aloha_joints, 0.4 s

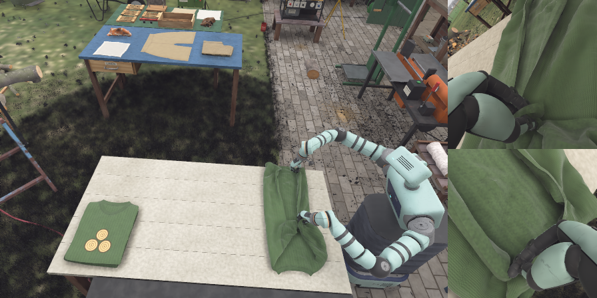R joints 106 59 -67 77 121 -109 75, 652 -205 37, -45 -2 -89, 89 1 -45, 0, tips 11 48 98, 17 34 99, 9 52 107. L joints 91 60 -47 87 107 -81 24, 675 153 49, 0 0 -100, -71 71 0, 0, tips 13 -38 103, 19 -48 105, 4 -44 105. Torso joints 75. Base. Camera 1108 909 1372, 1 -69 -73, -100 -6 4
[1.591, 1.041, -0.825, 1.517, 1.865, -1.418, 0.411, 0.00, 0.013, -0.038, 0.103, 0.019, -0.048, 0.105, 0.004, -0.044, 0.105, 1.845, 1.030, -1.171, 1.341, 2.117, -1.902, 1.317, 0.00, 0.011, 0.048, 0.098, 0.017, 0.034, 0.099, 0.009, 0.052, 0.107, 0.075, 0.000, 0.000, 0.000]

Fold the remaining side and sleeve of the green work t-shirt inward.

[1.586, 1.025, -0.831, 1.493, 1.839, -1.402, 0.413, 0.00, 0.018, -0.072, 0.080, 0.015, -0.020, 0.089, 0.004, -0.032, 0.098, 1.841, 0.999, -1.176, 1.282, 2.125, -1.912, 1.291, 0.00, 0.018, 0.068, 0.082, 0.016, 0.023, 0.092, 0.004, 0.034, 0.097, 0.075, 0.000, 0.000, 0.000]
